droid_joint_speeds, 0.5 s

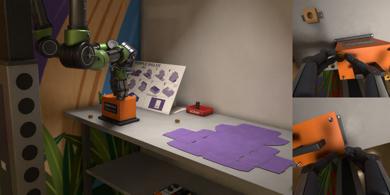R joints -18 -13 107 35 -76 115, 382 -63 946, 0 -1 -100, -19 -98 1, 22, tips 0 -20 144, 12 19 146, -12 20 146. L joints -13 4 90 40 -93 92, 465 60 945, 0 1 -100, -23 -97 -1, 24, tips 0 20 144, 12 -21 146, -12 -21 146. Torso joints 813. Base. Camera -584 -1236 1285, 68 70 -22, 72 -70 1

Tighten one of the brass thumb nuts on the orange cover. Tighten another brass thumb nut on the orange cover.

[-0.03, 0.29, -0.28, -0.03, -1.01, -1.23, 0.86, 0.000, 0.005, 0.001, 0.000, -0.007, 0.002, 0.000, -0.008, 0.004, -0.17, -0.23, 0.25, -0.67, 0.92, 1.62, 0.85, 0.000, -0.007, 0.002, 0.000, 0.009, 0.000, 0.000, 0.004, 0.001, 0.000, 0.000, 0.000, 0.000]
